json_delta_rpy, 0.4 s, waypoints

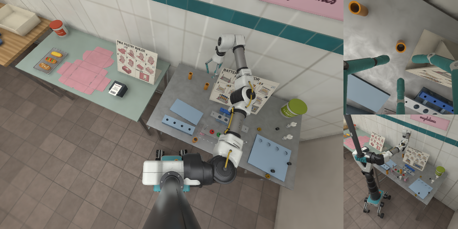R 722 -322 224, -1 0 -100, -47 -88 1, 48, tips 0 -30 200, 26 15 199, -27 15 200. Base. Head 0 69. Camera 39 -8 1095, 36 0 -93, 0 -100 0

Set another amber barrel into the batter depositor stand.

{"arm": {"position": {"x": 4.0, "y": 0.3, "z": -8.6}, "rotation": {"roll": 0.1, "pitch": -0.3, "yaw": 0.4}, "index": {"index_x": -0.3, "index_y": -0.1, "index_z": -0.1}, "middle": {"middle_x": 0.1, "middle_y": 0.0, "middle_z": 0.1}}}
